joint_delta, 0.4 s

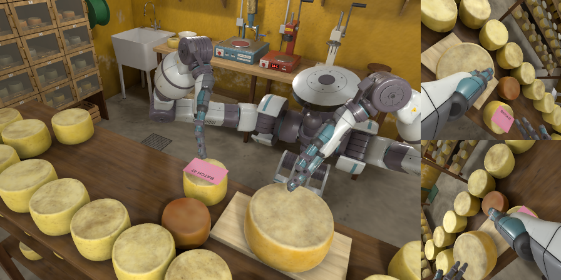R joints 130 57 -43 109 113 -93 138, 589 -168 275, 7 95 -29, 53 -28 -80, 35, tips 73 128 92, 37 177 121, 6 189 126. L joints 155 47 -75 111 116 -72 148, 584 -18 278, 5 -96 -29, -53 -27 80, 35, tips 72 -128 92, 38 -177 119, 6 -190 126. Torso joints 372. Camera 1208 92 694, -72 -38 -58, -49 87 4

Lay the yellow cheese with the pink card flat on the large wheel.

R467567530486541482401501t499500500i501502497m500500500 L520396481482485536620499t500500500i500500501m500501500
